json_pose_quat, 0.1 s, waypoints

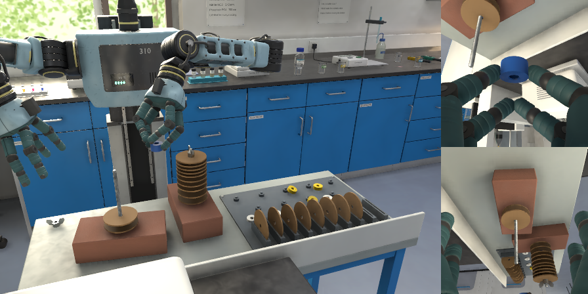R 522 -231 224, 7 37 -93, -99 17 0, 112, tips 19 -66 131, 19 66 131, -19 66 131, -19 -66 131. L 548 -9 251, 46 -40 -80, 66 76 0, 21, tips 18 18 131, 19 -19 131, -19 -7 127, -19 7 128. Base. Camera 1255 -88 534, -87 28 -39, 31 95 0
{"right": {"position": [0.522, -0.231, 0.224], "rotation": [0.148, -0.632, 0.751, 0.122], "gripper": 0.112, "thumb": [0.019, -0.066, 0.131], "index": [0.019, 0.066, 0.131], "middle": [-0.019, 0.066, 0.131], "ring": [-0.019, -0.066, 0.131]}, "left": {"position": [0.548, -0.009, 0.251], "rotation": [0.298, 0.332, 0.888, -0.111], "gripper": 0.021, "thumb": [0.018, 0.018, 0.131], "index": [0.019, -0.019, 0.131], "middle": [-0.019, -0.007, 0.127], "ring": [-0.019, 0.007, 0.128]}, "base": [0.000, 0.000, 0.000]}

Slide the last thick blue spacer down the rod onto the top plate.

{"right": {"rotation": [0.145, -0.627, 0.755, 0.122]}, "left": {"position": [0.550, -0.096, 0.244], "rotation": [0.296, 0.399, 0.857, -0.138], "gripper": 0.007, "thumb": [0.018, 0.010, 0.128], "index": [0.019, -0.004, 0.125], "middle": [-0.019, -0.004, 0.126], "ring": [-0.019, 0.004, 0.126]}, "base": [0.000, -0.001, 0.000]}
